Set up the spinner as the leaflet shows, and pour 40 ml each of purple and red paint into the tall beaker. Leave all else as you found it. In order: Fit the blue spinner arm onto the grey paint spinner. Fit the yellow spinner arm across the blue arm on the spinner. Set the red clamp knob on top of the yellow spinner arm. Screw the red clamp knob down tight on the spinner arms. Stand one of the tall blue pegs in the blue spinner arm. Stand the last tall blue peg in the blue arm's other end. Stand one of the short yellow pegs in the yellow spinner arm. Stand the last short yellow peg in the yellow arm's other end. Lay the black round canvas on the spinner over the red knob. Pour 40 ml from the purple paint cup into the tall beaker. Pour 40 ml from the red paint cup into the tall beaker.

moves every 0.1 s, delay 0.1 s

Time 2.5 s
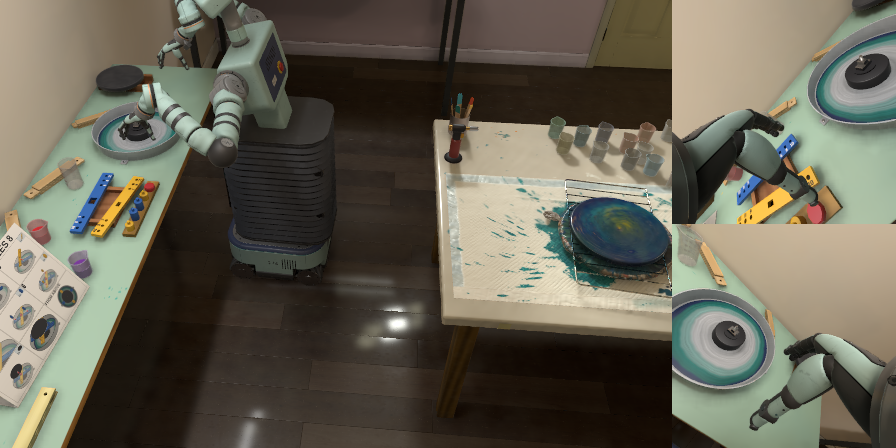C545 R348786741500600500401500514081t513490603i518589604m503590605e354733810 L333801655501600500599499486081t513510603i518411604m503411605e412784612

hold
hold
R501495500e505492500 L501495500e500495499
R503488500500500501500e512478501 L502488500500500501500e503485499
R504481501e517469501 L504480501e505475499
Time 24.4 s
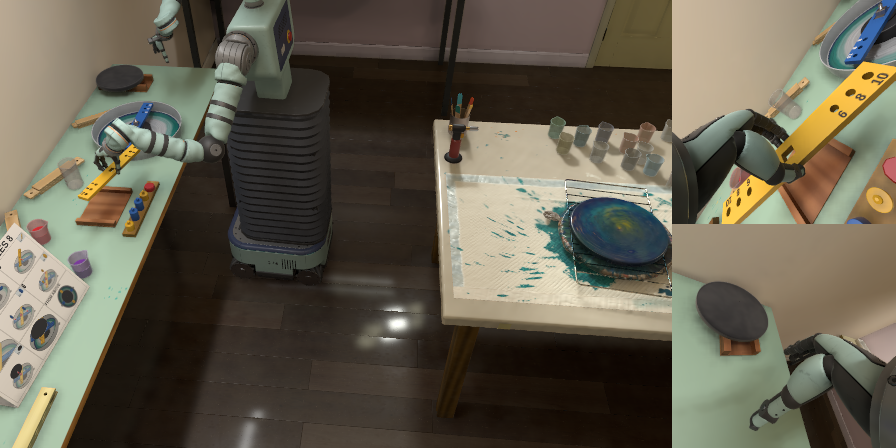C545 R321804795500600500439500580081t513490603i518589604m503590605e361716830 L316809623500600499592500461033t513484604i518439605m503438605e397798634

L496499551501519500500e491505508
L496500551501519500500e489504508
L496499552501520500500e488503509
L497499552501520500500e486502511
L497499552501519500500e484502512
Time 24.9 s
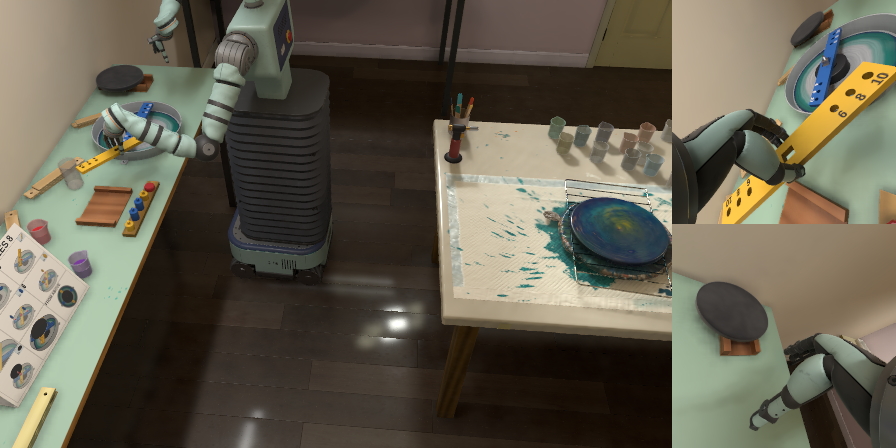C545 R321804795500600500439500580081t513490603i518589604m503590605e361716830 L314809650500600499572499431033t513484604i518439605m503438605e392801639

L496500552500519500500e482502513
L496500552501520500500e479501515
L496499552501520500500e478500517
L497499552501519500500e477500519
L497499552501519500500e476500521
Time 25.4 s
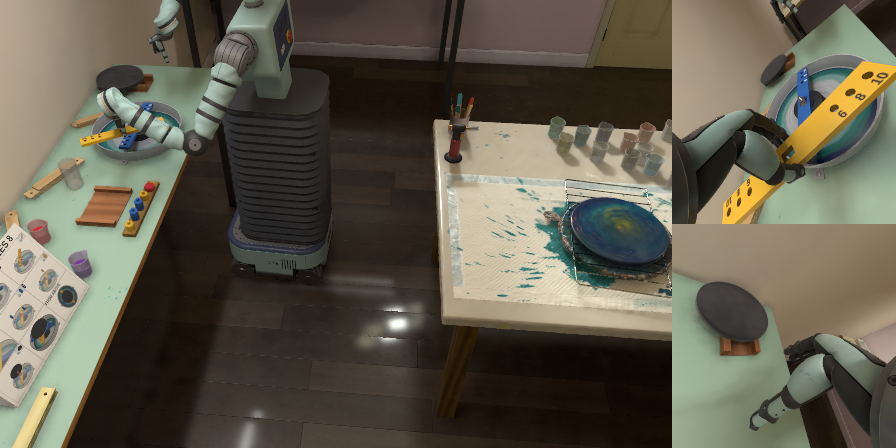C545 R321804795500600500439500580081t513490603i518589604m503590605e361716830 L311810678500600499543499410033t513484604i518439605m503438605e382801646

L497499551500520501500e475498523
L496499551500520501500e475497526
L496499551501519500500e475496529
L497500550501518500500e476496530
L498503543500515500500e482497529
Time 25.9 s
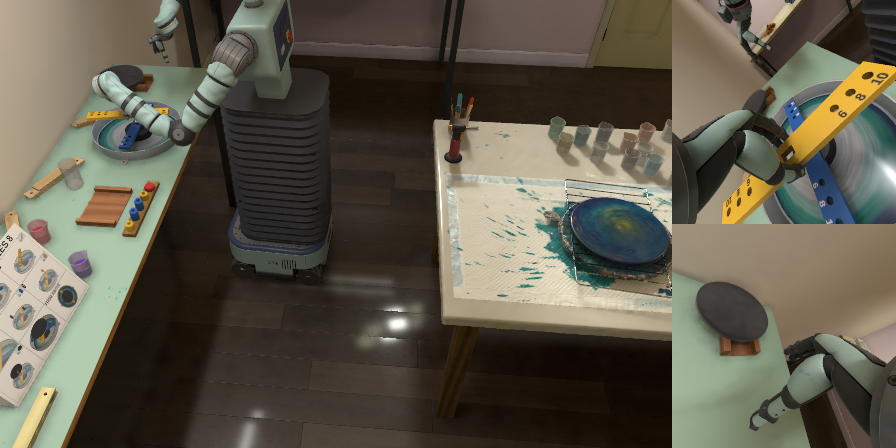C545 R321804795500600500439500580081t513490603i518589604m503590605e361716830 L309811706500600500507499400033t513484604i518439605m503438605e369800659

L499508533500512500500
L500515518501507501500
L501520507501503501500
L501518501
L501513499
